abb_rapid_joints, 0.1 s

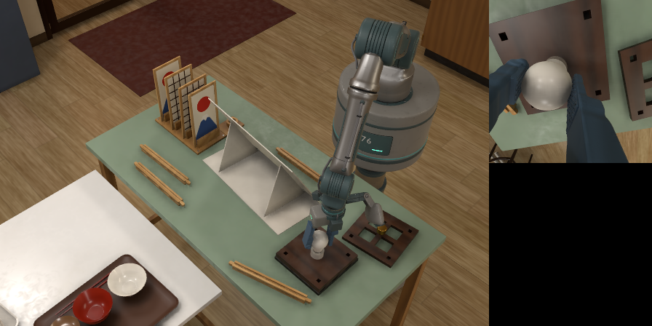R joints -1 51 96 -1 34 -37, 611 10 92, -1 -1 -100, -63 78 -1, 53. Torso joints 282. Base. Camera 1639 244 1467, -63 -31 -71, -43 90 -1
MoveAbsJ [-1.3,50.7,95.8,-1.3,33.6,-36.7], vmax, fine, tool0;
g_MoveTo 52.8;
Set_torso [281.5];
Set_base [0.0,0.0,0.0];

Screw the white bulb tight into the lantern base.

MoveAbsJ [-1.7,51.8,93.6,-0.6,34.7,-9.4], vmax, fine, tool0;
g_MoveTo 48.1;
Set_base [0.1,0.0,0.0];
